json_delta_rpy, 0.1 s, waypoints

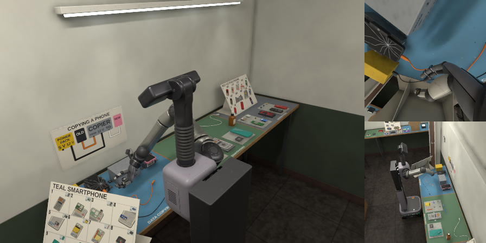R 488 67 120, 18 98 -7, -17 -4 -98, 26, tips 12 20 104, 20 59 105, 5 58 105, -8 34 56. Base. Camera -450 508 917, 63 -64 -44, -72 -69 -5

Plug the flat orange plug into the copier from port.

{"arm": {"position": {"x": -8.5, "y": -6.8, "z": 20.0}, "rotation": {"roll": -0.8, "pitch": -2.0, "yaw": -4.8}, "thumb": {"thumb_x": -0.2, "thumb_y": 0.0, "thumb_z": -0.5}, "index": {"index_x": -0.2, "index_y": 0.7, "index_z": -0.2}, "middle": {"middle_x": 0.0, "middle_y": 0.1, "middle_z": 0.0}, "ring": {"ring_x": 0.0, "ring_y": 0.0, "ring_z": 0.1}}, "base": {"forward": 0.1, "left": 0.6, "turn_left": 0.0}}
